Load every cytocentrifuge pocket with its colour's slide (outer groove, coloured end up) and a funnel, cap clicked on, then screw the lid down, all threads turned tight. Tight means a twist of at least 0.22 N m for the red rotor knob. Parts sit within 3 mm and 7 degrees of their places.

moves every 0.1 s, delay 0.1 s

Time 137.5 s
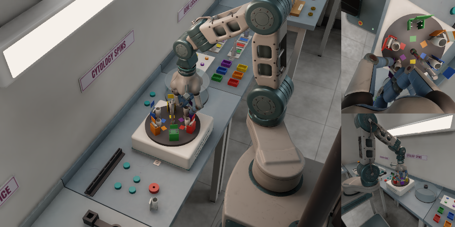C544 R508728495500600500432500573031t500471656i477500596m500522657r516500628e557619466

Rt500504503m500502501
hold
Rm500499500
Rt500501500
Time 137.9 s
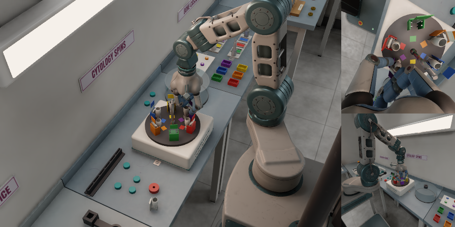C544 R508728495500600500432500573035t500473658i477500596m500527658r516500628e557619466

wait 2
R500497500
R500493500
R500484499
R500475496500501500500
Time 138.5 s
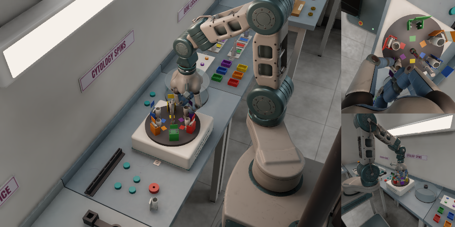C544 R508727495500600500432500573034t500473658i477500596m500527658r516500628e558618465

R501468485499504501500
R502468471498506502500
R500476456497509503500e531500485
R496485444496512504500e528502489
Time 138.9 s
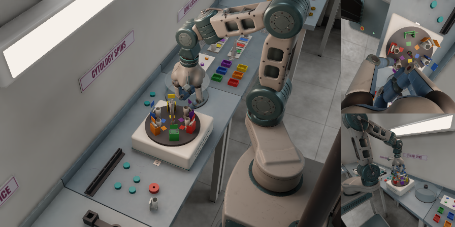C544 R509713486498600499437499577034t500473658i477500596m500527658r516500628e567617459

R491495439496513504500e520503494
R485502439496513505500e509502502
R480512440496514505500e494499510
R477522441496514505500e478496510
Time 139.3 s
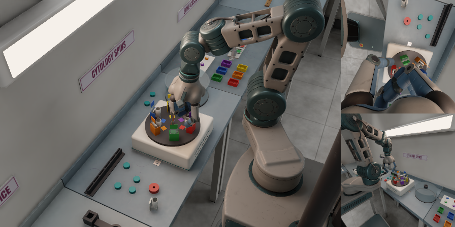C544 R505711464491600496450499587034t500473658i477500596m500527658r516500628e576618457

R474533441496513506500e463497502
R471540441497513506500e452501492
R471544442497514506500e446506480
R472544443498513507500
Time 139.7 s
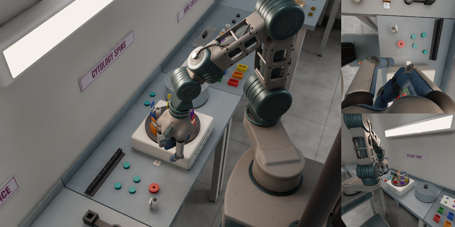C544 R493726437483598495471499596034t500473658i477500596m500527658r516500628e562617458

R477540447498512507500
R481533453498510506500
R487521467499507504500
R494511482499504503500
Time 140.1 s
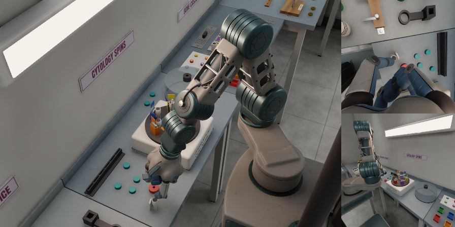C544 R483741416475597497487500599034t500473658i477500596m500527658r516500628e541622444

R498505493
hold
R499501499500500500500
hold
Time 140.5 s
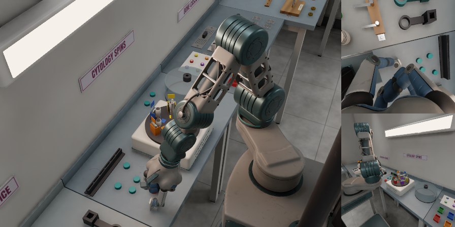C544 R482742413473596497489500599034t500473658i477500596m500527658r516500628e537624440

hold
hold
R501504500
R501508499
R500512499
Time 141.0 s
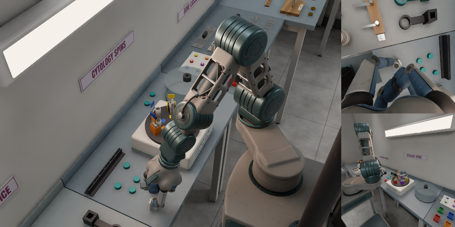C544 R482743413473596497489500599034t500473658i477500596m500527658r516500628e537624440

R500512500
R500511500
R500509500
hold
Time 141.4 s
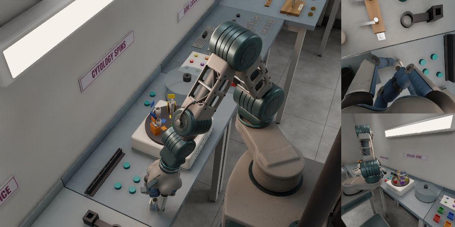C544 R482749413473596497489500599034t500473658i477500596m500527658r516500628e534626437

hold
hold
hold
Rt500511500m500490500
hold
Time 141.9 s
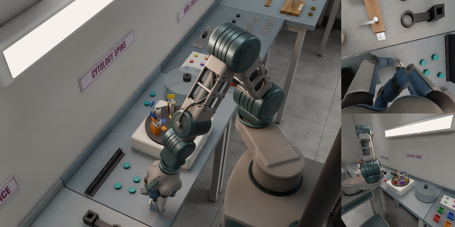C544 R482749413473596497489500599034t500474658i477500596m500526658r516500628e533626437

Rm500491500
hold
Rm500496499
Rt500503499m500494498
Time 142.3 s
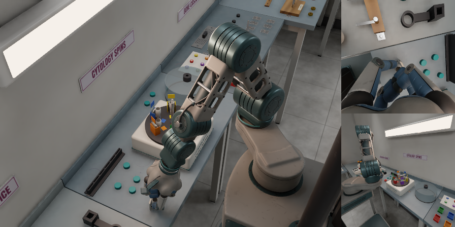C544 R482749413473596497489500599016t500483658i477500596m500518658r516500628e533626437

Rm500492498
Rt500505498m500491497
Rm500490496
Rt500506497m500490495
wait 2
R501495504500497500500
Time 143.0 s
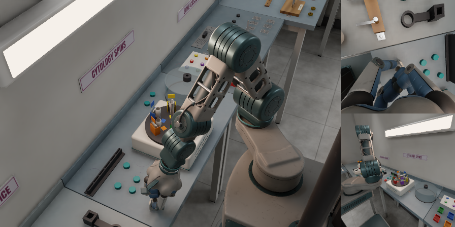C544 R482749413473596497489500599014t500483658i477500596m500516658r516500628e533626437

R502486510500492500500
R505469524500481500500
R507454537500469500500
R510444548499460500500
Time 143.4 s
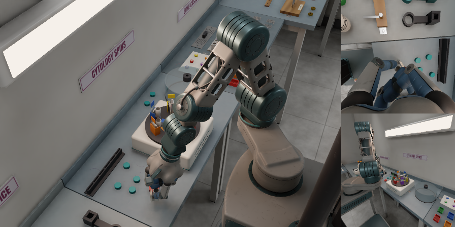C544 R484740419474596492470500595014t500483658i477500596m500516658r516500628e539623444

R511440553499454500500
R511439554500452500500
R511441555500452499500
R511450555500452499500
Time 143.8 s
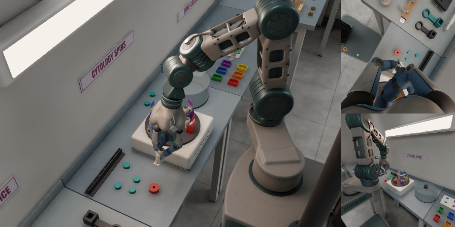C544 R488715441483596477418499558014t500483658i477500596m500516658r516500628e560618459

R512462556501452499500
R512479555501453499500
R512493552500455499500
R510504542500463499500
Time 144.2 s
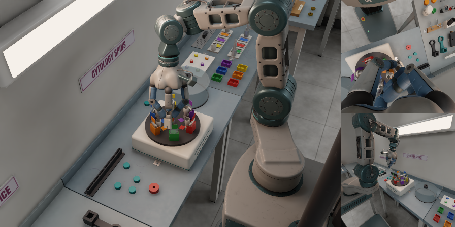C544 R494701463501596472400499493014t500483658i477500596m500516658r516500628e558619465

R507512530500473499500
R504525516501485499500e492511510
R501536506
R501532501501499500500
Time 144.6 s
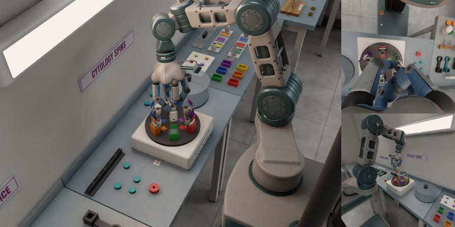C544 R496707474511596474408500461014t500483658i477500596m500516658r516500628e552623471

R500520500
R500509500
R500503500
hold
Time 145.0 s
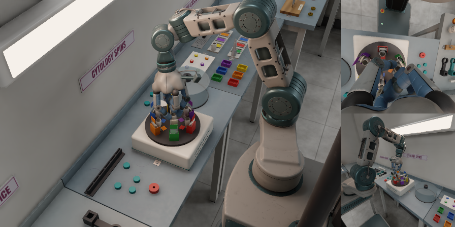C544 R497716474511596475408500460014t500483658i477500596m500516658r516500628e551625472

hold
hold
R500500500
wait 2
R500502497500502501500
R500504494499503501500
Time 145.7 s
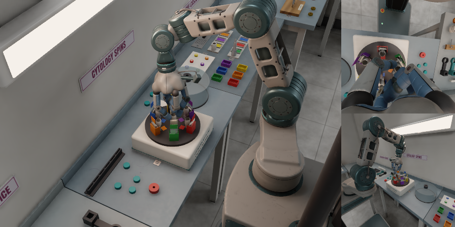C544 R497716474511596475408500461014t500483658i477500596m500516658r516500628e551625472

R500507495
R500509498500501500500
R500512500
R501515500
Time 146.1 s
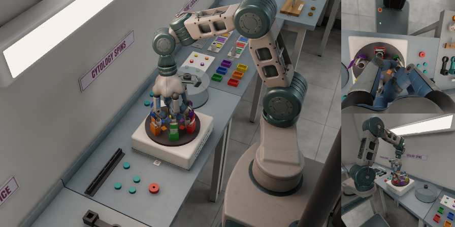C544 R497719472509596474407499463014t500483658i477500596m500516658r516500628e551625471

R500516500
R500515500
R500511500
R500508500
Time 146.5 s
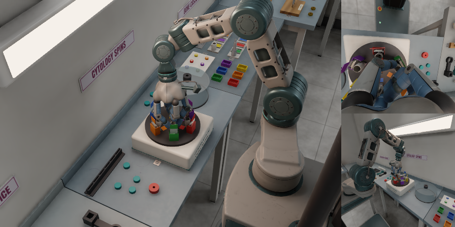C544 R497726472509596474407499464014t500483658i477500596m500516658r516500628e549626472

hold
hold
hold
Rt500484499m500509499
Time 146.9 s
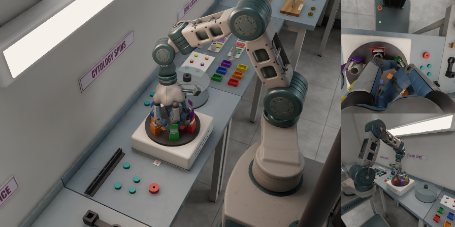C544 R497728473509596474407499464014t500483658i477500596m500516658r516500628e548627472

Rt500488496
Rt500488496
Rt500496500m500508501
Rt500501503m500503501
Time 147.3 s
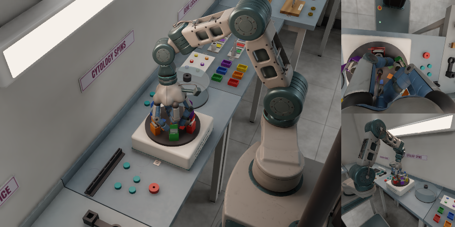C544 R497728473509596474407499464033t500471654i477500596m500523657r516500628e548627472

Rt500503503m500501500
Rt500504502
hold
Rt500501500
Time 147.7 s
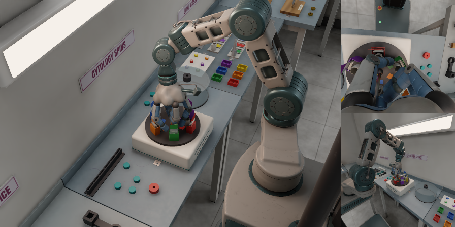C544 R497728473509596474407499464034t500473658i477500596m500526658r516500628e548627472

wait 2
R500495500
R500488500
R500472501
R499458504500499500500
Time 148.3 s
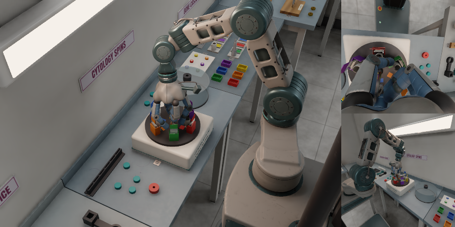C544 R497724473509596474407499464033t500474657i477500596m500526657r516500628e549626472

R497450514502497501500
R494452526504495501500
R490464541505492502500
R487479552506490503500
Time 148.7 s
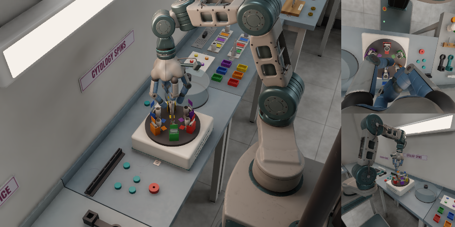C544 R495704480509597479409499459033t500473657i477500596m500526657r516500628e553623471

R486495558507489503500e490517518
R485508559508489504500
R485527558508489505500
R484543558508488505500
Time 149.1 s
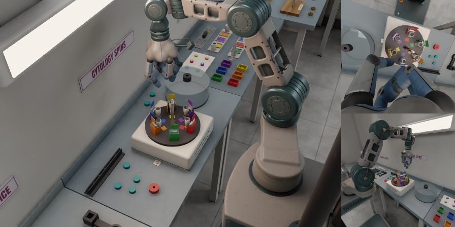C544 R489704504506599489416499445033t500473657i477500596m500526657r516500628e548629479

R484554558509488505500
R483558559509489506500
R484560559509489507500
R485561558508489507500
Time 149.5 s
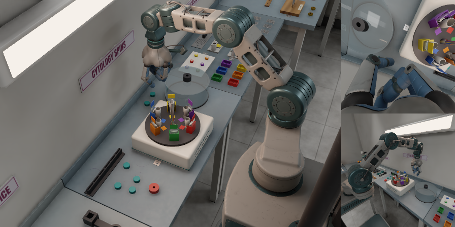C544 R482726529499600499427499432033t500473657i477500596m500526657r516500628e541643487

R486559551507490506500
R488553541506492505500
R492537526505495504500
R497521513
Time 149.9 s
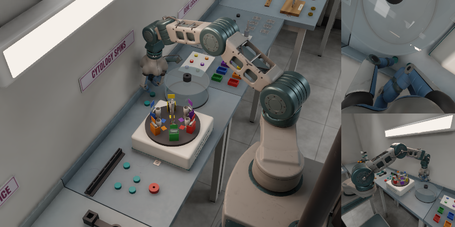C544 R476749548492600506436499423033t500473657i477500596m500526657r516500628e533658499

R499509504
hold
R500501500
hold
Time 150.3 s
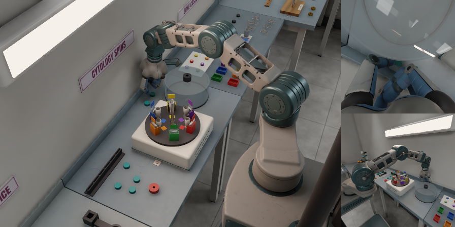C544 R475752550491599508437500422033t500473657i477500596m500526657r516500628e532662500

hold
hold
R500505501i499500500r502500498
R500511501500499500500e499508502
R500513501e500511502
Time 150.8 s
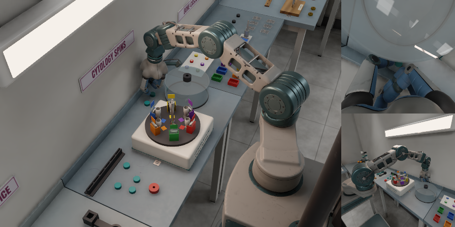C544 R476754550491599508437500422033t500473657i477500596m500526657r516500628e532662500

R500512500
R500509500
R500507500
R500504500
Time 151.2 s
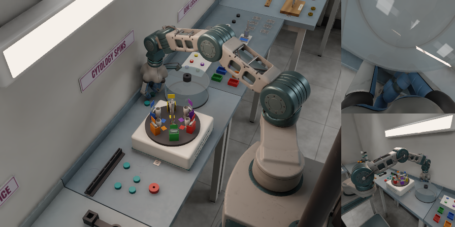C544 R475758551491599508438500422033t500473657i477500596m500526657r516500628e531666501

hold
Rm500501500
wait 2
R500501499
R500500499m500500501
R500499500m500499500
hold
R500500500
Rm500501500
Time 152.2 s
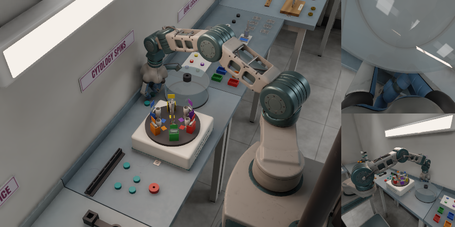C544 R475758550491599508438500422033t500474657i477500596m500526657r516500628e531666501

hold
hold
Rt500501500m500499500
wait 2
Rt500501500m500499500
Rt500501500m500499500
Rt500501500
Rt500501500m500499500
Rt500501500m500499500
Rt500501500m500499500
Rt500501500m500499500
Rt500501500m500499500
Rt500501500m500499500
Rt500501500m500499500
Rt500501500m500499500
Rt500501500m500499500
Rt500501500m500499500
Rt500501500m500499500
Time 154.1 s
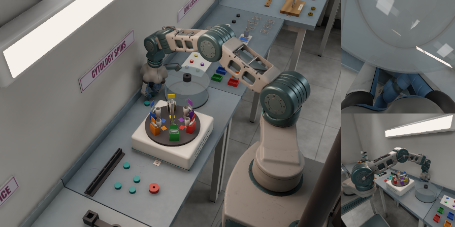C544 R475758550490599508438500422024t500479657i477500596m500522657r516500628e531666501

Rt500501500m500499500
Rt500501500m500499500
Rt500501500m500499500
Rt500501500m500499500
Rt500501500m500499500
Rt500501500
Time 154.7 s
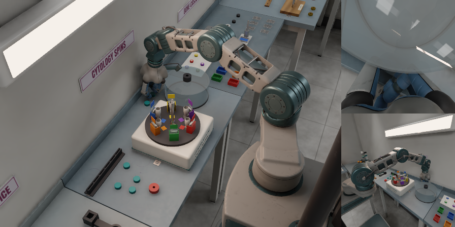C544 R475758550490599508438500422022t500480657i477500596m500521657r516500628e531666501

Rt500501500m500499500
hold
Rt500501500
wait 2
Rt500501500m500499500
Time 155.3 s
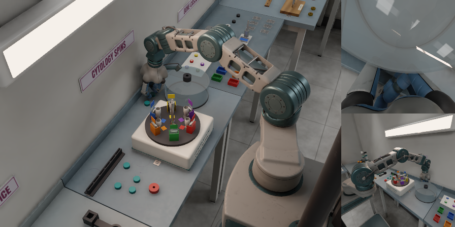C544 R475758550490599508438500422022t500480658i477500596m500521658r516500628e531666501

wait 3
R500499500t500501500
R500496500m500499500
R500490500
R502475497
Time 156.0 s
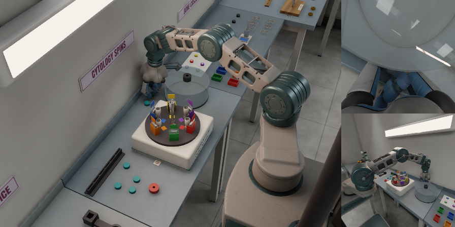C544 R475757550491599508438500422021t500481658i477500596m500521658r516500628e532665501

R504460492500501500500t500501500m500499500
R510450480500502500500
R516447467500503500500
R521445454500503500500e533459465
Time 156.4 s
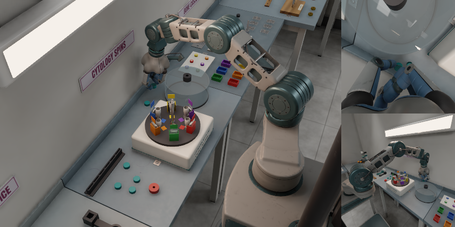C544 R478740545490599508436500423021t500481658i477500596m500521658r516500628e536655497

R523446446499504499500e536460460
R521451442499504499500
R516458441499504499500
R510472439499504499500
